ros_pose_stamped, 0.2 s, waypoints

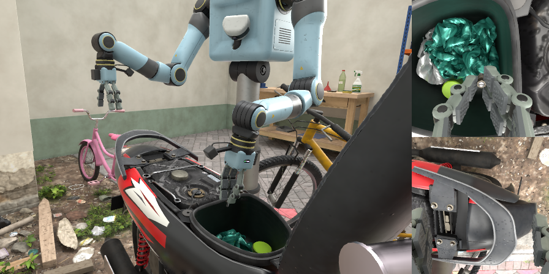R 515 -241 925, 0 0 -100, 0 -100 0, 104. L 426 288 733, 11 -12 -99, -28 -96 9, 7. Camera 946 731 1057, -68 -70 -22, -72 69 3
right_pose: {position: {x: 0.5151, y: -0.2409, z: 0.9255}, orientation: {x: -1.000, y: 0.000, z: 0.001, w: 0.000}}
right_gripper: {position: 0.1040}
left_pose: {position: {x: 0.4257, y: 0.2884, z: 0.7325}, orientation: {x: 0.987, y: -0.140, z: 0.064, w: 0.054}}
left_gripper: {position: 0.0071}

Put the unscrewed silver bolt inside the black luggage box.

right_pose: {position: {x: 0.5151, y: -0.2408, z: 0.9256}, orientation: {x: -1.000, y: 0.000, z: 0.000, w: 0.000}}
left_pose: {position: {x: 0.3993, y: 0.3096, z: 0.7321}, orientation: {x: 0.982, y: -0.163, z: 0.081, w: 0.052}}
left_gripper: {position: 0.0000}
